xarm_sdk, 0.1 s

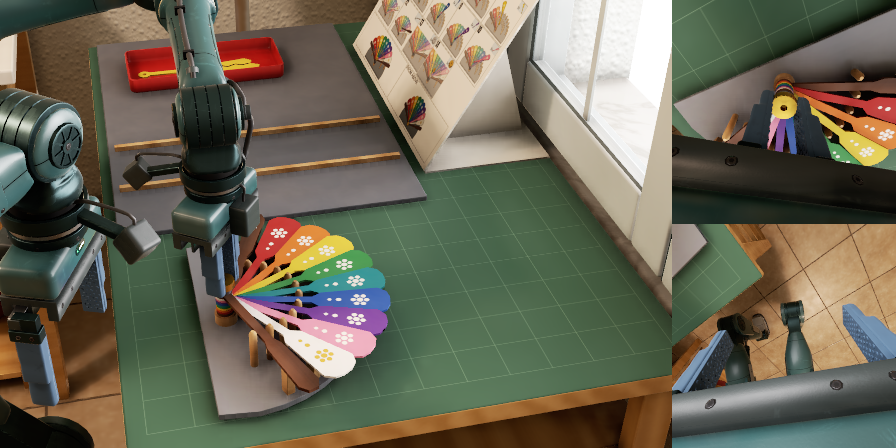R 386 -158 196, 0 0 -100, 0 -100 0, 110. L 450 103 74, 1 1 -100, 24 97 1, 22. Base. Camera 715 -800 808, -12 81 -58, 99 15 0
right.set_servo_cartesian([385.6, -158.0, 196.4, -179.9, 0.0, 0.0])
right.set_gripper_position(850)
left.set_servo_cartesian([449.6, 102.8, 73.5, 179.5, 0.5, 166.2])
left.set_gripper_position(171)
base.move(0.0, 0.0, 0.0)

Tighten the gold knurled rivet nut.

right.set_servo_cartesian([385.4, -158.1, 196.5, -179.9, 0.0, 0.0])
left.set_servo_cartesian([448.2, 102.6, 72.6, 179.5, 0.0, 140.2])
left.set_gripper_position(1)
base.move(0.1, -0.1, 0.0)
